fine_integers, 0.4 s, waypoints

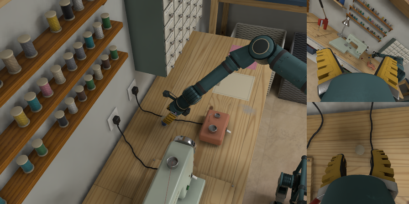R 17 -834 92, 7 -56 -82, -99 -12 0, 57. L 432 68 506, 21 -98 -7, -88 -22 41, 87. Camera 839 -479 1172, -60 -31 -74, -39 92 -7
1688,-83436,9210,19981,-17737,6236,5662,43174,6776,50624,15579,-7855,10189,8696

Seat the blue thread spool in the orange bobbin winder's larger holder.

1688,-84057,8222,19960,-17750,6222,5536,43187,6780,50621,15580,-7853,10190,8702
